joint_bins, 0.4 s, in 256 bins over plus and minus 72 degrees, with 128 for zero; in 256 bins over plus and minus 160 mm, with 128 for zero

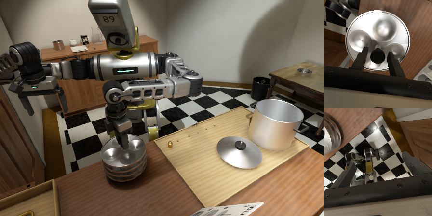R joints 111 67 -79 117 -68 112 -124, 340 -280 258, 0 0 -100, 0 -100 0, 110. L joints 94 9 -84 85 93 -97 -166, 433 -23 151, 0 0 -100, 88 47 0, 46. Torso joints 345. Base. Camera 968 60 638, -83 11 -55, 14 99 -2

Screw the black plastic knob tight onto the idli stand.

128 128 128 128 128 128 128 255 128 128 128 127 128 128 148 107 128 128 128 128
